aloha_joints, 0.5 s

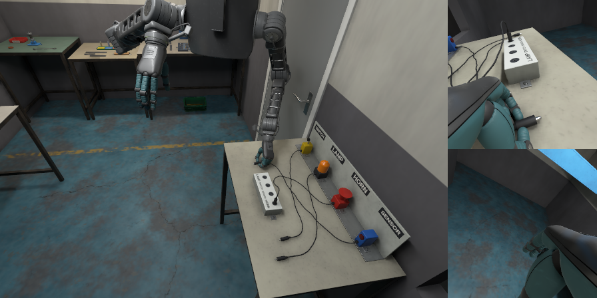R joints 83 18 -62 81 -132 92 -128, 654 -48 1366, 0 0 -100, 100 0 0, 96, tips 15 -12 123, 21 106 124, 4 106 125, -13 107 122. L joints -36 15 0 105 4 -27 46, 329 290 847, 17 -32 -93, -88 -47 0, 4, tips 17 -32 107, 18 -59 108, 7 -44 74, -10 -40 66. Torso joints 575. Base. Camera 1212 250 1693, -74 -13 -66, -20 98 4
[-0.631, 0.263, 0.001, 1.840, 0.068, -0.476, 0.803, 0.04, 0.017, -0.032, 0.107, 0.018, -0.059, 0.108, 0.007, -0.044, 0.074, -0.010, -0.040, 0.066, 1.451, 0.319, -1.090, 1.414, -2.307, 1.608, -2.242, 1.00, 0.015, -0.012, 0.123, 0.021, 0.106, 0.124, 0.004, 0.106, 0.125, -0.013, 0.107, 0.122, 0.575, 0.000, 0.000, 0.000]

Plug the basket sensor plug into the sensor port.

[-0.631, 0.263, 0.001, 1.840, 0.068, -0.475, 0.803, 0.00, 0.022, -0.058, 0.090, 0.024, -0.036, 0.090, 0.007, -0.044, 0.071, -0.010, -0.040, 0.063, 1.451, 0.319, -1.090, 1.414, -2.308, 1.608, -2.242, 1.00, 0.015, -0.012, 0.123, 0.021, 0.106, 0.124, 0.004, 0.106, 0.125, -0.013, 0.107, 0.122, 0.575, 0.000, 0.000, 0.000]
